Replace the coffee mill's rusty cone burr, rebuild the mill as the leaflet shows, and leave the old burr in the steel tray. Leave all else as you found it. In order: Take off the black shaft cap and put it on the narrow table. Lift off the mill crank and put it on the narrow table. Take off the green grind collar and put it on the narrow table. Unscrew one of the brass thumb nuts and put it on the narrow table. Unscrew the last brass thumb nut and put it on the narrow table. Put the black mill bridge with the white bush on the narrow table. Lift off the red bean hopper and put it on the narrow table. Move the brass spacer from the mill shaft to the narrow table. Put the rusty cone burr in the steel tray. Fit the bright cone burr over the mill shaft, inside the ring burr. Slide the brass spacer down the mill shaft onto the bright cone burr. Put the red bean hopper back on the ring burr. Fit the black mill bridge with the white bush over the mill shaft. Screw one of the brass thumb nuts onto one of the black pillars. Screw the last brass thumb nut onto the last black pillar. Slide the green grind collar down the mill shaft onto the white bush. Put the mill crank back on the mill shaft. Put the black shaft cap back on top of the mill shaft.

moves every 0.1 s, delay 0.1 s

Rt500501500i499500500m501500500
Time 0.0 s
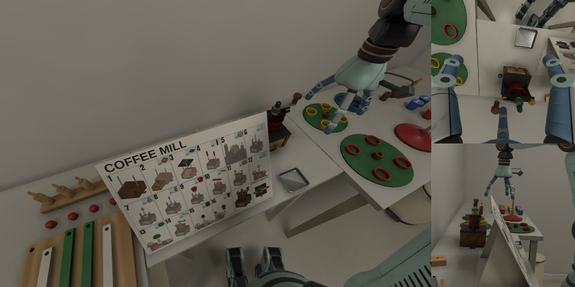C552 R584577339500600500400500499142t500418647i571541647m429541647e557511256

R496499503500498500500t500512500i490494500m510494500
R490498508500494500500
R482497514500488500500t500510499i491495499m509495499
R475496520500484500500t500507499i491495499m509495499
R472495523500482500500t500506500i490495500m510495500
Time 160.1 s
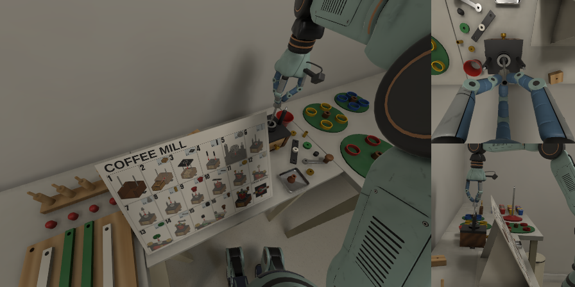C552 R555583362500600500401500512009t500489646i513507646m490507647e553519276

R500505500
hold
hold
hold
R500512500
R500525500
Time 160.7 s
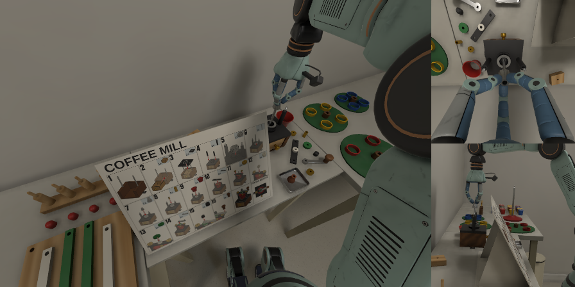C552 R555585362500600500401500512009t500489646i513507646m490507647e553520276

R500532499
R500535499t501509495i484492491
R500535499
R500532500
R500523500
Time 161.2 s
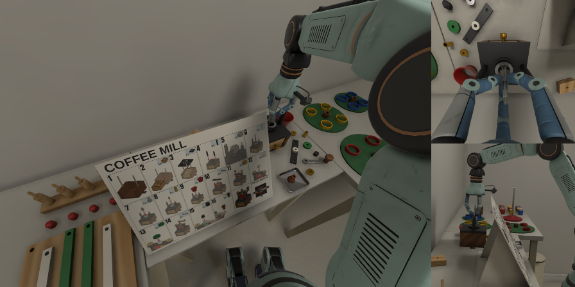C552 R555603362500600500401500512009t500490646i513508646m490507647e553521278

R500513500
R500506499
hold
hold
R500500500t501507497i488494494m510495495
R500501500t500502499i496498498m503498498
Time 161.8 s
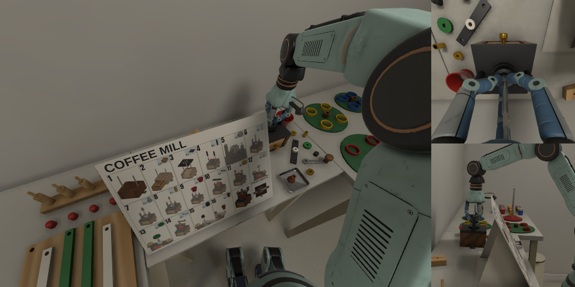C552 R555609362500600500401500512009t500490646i513508646m490507647e553522279

Rt500499500i501500500m499501500
R500499500t500497500i503502500m498502500
R500490500t500495500i504502500m496503500
R500478500t500490500i508504500m492504500
R500465500t500492500i504503500m494503500
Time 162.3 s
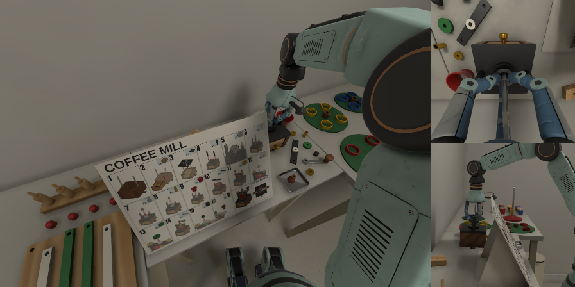C552 R555604362500600500401500512021t500483647i518510647m485509647e553521278

R501456501i501501500
R505454501
R512459502
R524476504500501500500
R534495505500502500500
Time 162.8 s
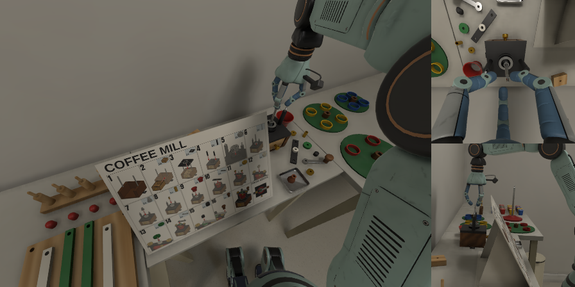C552 R559584363500600500401500512028t500478647i519511646m481511647e555520276

R539513505500502500500
R541525505500502500500
R539532505500502500500
R537536505500502500500
R535538504500502499500
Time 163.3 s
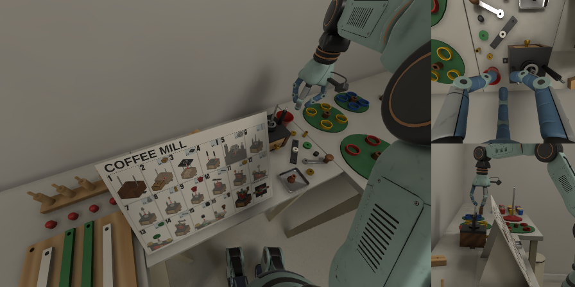C552 R582597366499600500401499516028t500478647i519511646m481511647e562524282

R532539503
R530542503500501499500
R527542503500502500500
R522539503
R515534502
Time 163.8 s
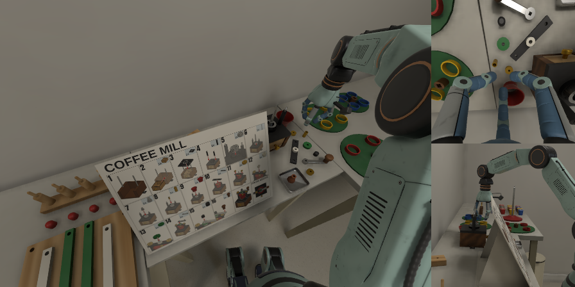C552 R596617367499600499402499519028t500478647i519511646m481511647e570532290

R508524500
R503515500
R501507500
hold
hold
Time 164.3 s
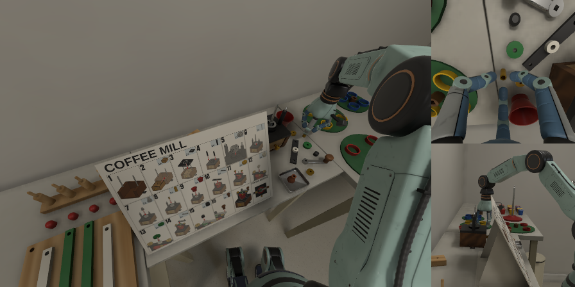C552 R600627368500600500402500519028t500478647i519511646m481511647e571534292

hold
R499507500t500505500i496498500m505497500
R499513500
R500513500t500505500i496497500m505497500
R500509500t500505500i496497500m505497499
